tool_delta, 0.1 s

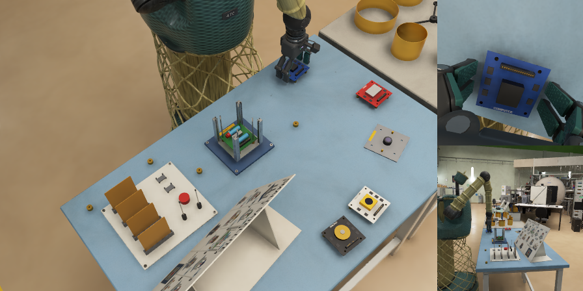R 167 1158 1116, 0 100 0, -69 0 -72, 102. Base. Camera 2056, -7 82 57, 100 8 0

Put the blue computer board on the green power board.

R500500500500500500461 B500500500
